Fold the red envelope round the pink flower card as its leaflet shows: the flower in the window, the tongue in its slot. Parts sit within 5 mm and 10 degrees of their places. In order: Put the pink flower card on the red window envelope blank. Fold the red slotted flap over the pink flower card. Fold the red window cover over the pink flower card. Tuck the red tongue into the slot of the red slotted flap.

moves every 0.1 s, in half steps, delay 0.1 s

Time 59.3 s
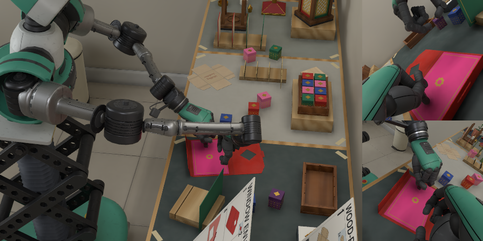C539 R519799576476597498493501600011t517528606i517566608m506544574r490541566l478539559e457737542 L509816610523597488413526542000t536418588i517450625m506456574r490460566l478462560e446776706

R536506515497538495500
R541508520497538495500
R542510522494538493500
R540512522494536493500
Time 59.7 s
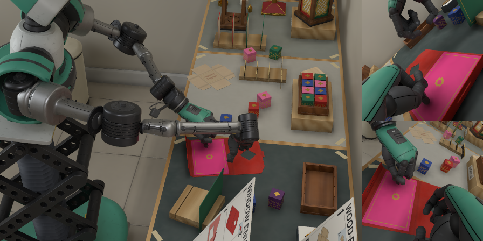C539 R527800580480598501522504598011t517528606i517566608m506544574r490541566l478539559e455736539 L509816610523597489413526542000t536418588i517450625m506456574r490460566l478462560e446776706

R540510522496536493500
R540510522497538495500
R540510524495538495500
R542510522494538493500
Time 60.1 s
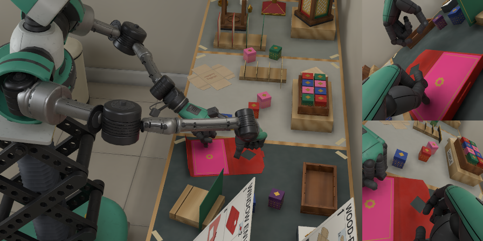C539 R535802584484599502548506588011t517528606i517566608m506544574r490541566l478539559e456735540 L509816610523597489413526542000t536418588i517450625m506456574r490460566l478462560e446776706

R540510522494538493500
R540510522496536493500
R540510524497536495500
R540512524495538495500e512484534
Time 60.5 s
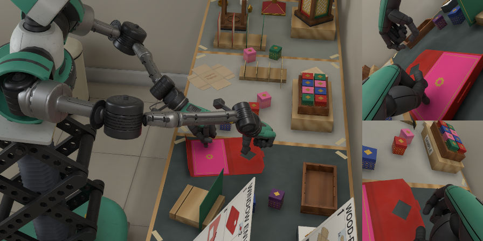C539 R544804589490599502570506571011t517528606i517566608m506544574r490541566l478539559e457734543 L509816610523597489413526542000t536418588i517450625m506456574r490460566l478462560e446776706

R540518522495536495500e513486540
R537522521495530495500
R529538522497522497500
R523546520499514496500
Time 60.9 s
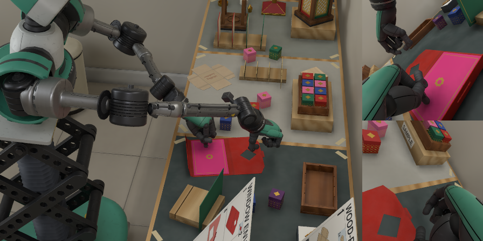C539 R552807594493600501585505552011t517528606i517566608m506544574r490541566l478539559e460732551 L509816610523597489413526542000t536418588i517450625m506456574r490460566l478462560e446776706

R515546513
R510534508
R505520505
hold
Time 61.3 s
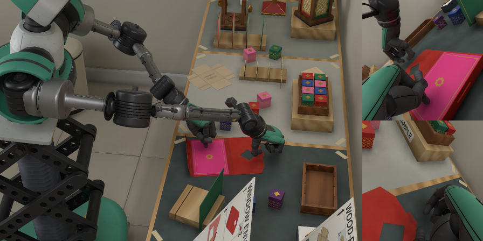C539 R554815597495600501587504549011t517528606i517566608m506544574r490541566l478539559e461739558 L509816610523597489413526542000t536418588i517450625m506456574r490460566l478462560e446776706

hold
hold
R502504498
R500506498
R497510497
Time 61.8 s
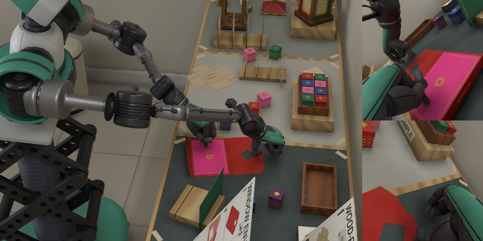C539 R554816597495600501587504549011t517528606i517566608m506544574r490541566l478539559e461739558 L509816610523597489413526542000t536418588i517450625m506456574r490460566l478462560e446776706

R497512497498502502500
R497512497
R500510498
hold
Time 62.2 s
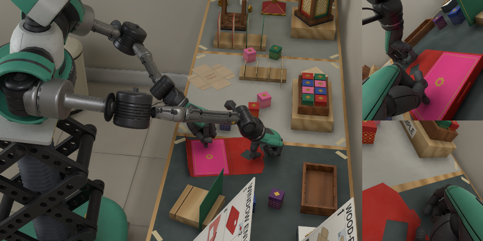C539 R553818597494600500588505548011t517528606i517566608m506544574r490541566l478539559e461740558 L509816610523597488413526542000t536418588i517450625m506456574r490460566l478462560e446776706

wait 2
R502502500
R502504500
hold
R502506500
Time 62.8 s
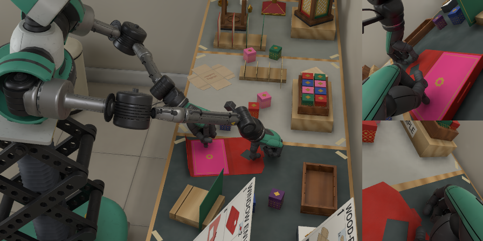C539 R553819597494600500588505548011t517528606i517566608m506544574r490541566l478539559e461740558 L509816610523597489413526542000t536418588i517450625m506456574r490460566l478462560e446776706

hold
R502506500
hold
R502506500
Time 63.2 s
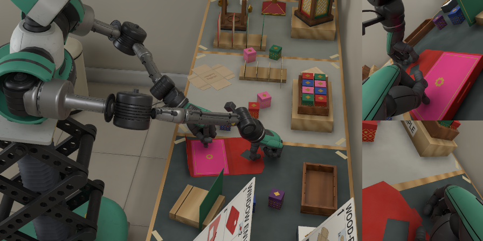C539 R553819597494600500588505548011t517528606i517566608m506544574r490541566l478539559e461741558 L509816610523597489413526542000t536418588i517450625m506456574r490460566l478462560e446776706

R502506500
R502506500
R502506498
hold
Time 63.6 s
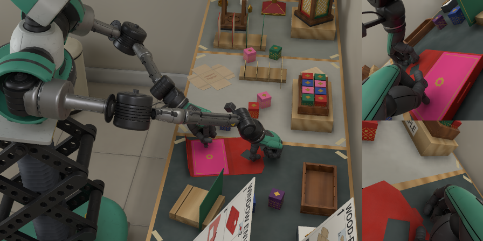C539 R553820597494600500588505548011t517528606i517566608m506544574r490541566l478539559e461741558 L509816610523597489413526542000t536418588i517450625m506456574r490460566l478462560e446776706

R502506498
R502508500
R502502500
Ri500501501
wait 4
R500502500
R498504498
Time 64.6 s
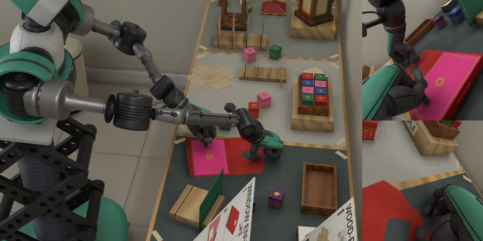C539 R553820597494600500588505548011t517528606i518565608m506544574r490541566l478539559e461741558 L509816610523597489413526542000t536418588i517450625m506456574r490460566l478462560e446776706

R500504498i499500500
hold
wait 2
R500504500
hold
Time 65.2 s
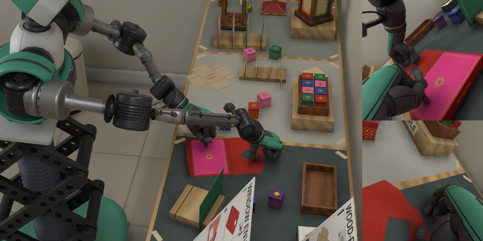C539 R552820597494600500588505548011t517528606i517566608m506544575r490541566l478539559e461741557 L509816610523597489413526542000t536418588i517450625m506456574r490460566l478462560e446776706

R498504498
hold
R498504498
hold
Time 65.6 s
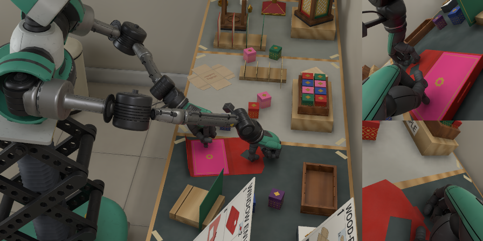C539 R552820597494600500588505548011t517528606i517566608m506544575r490541566l478539559e461740557 L509816610523597489413526542000t536418588i517450625m506456574r490460566l478462560e446776706

hold
R500504500
R498504498
Ri500500501
